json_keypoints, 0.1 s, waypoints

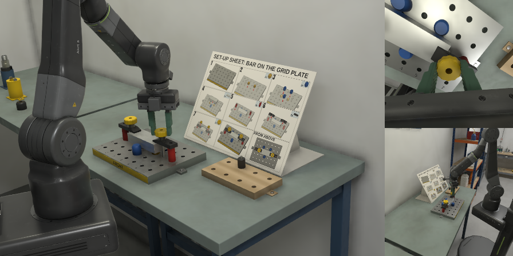R 365 194 969, 0 0 -100, 86 -51 0, 36. Camera 66 -1233 1547, 25 90 -37, 95 -29 -7
{"arm": {"points": [364.8, 193.9, 1088.5, 340.7, 208.0, 968.5, 389.0, 179.4, 968.6]}}

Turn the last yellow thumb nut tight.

{"arm": {"points": [364.4, 193.9, 1088.9, 355.6, 215.2, 968.8, 373.0, 171.9, 968.9]}}
